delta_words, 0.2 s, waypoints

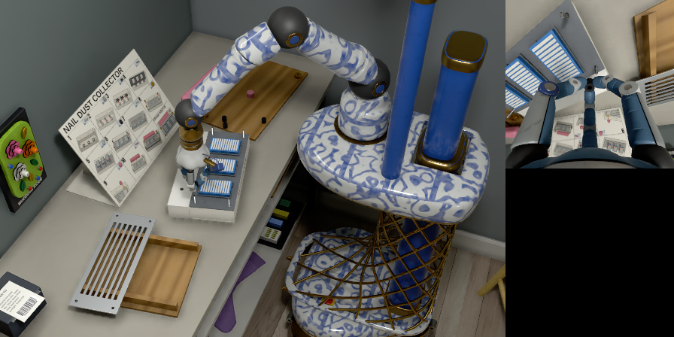R -175 1336 1279, -2 100 1, -92 -1 -39, 11, tips 0 -14 145, 12 6 145, -11 6 145. Base. Camera 1462, -1 71 71, 100 1 0

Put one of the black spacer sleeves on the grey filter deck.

R left 4 up 1 near 14 tipaway 0 close 11t500506497i493496496m507495496 B500500500
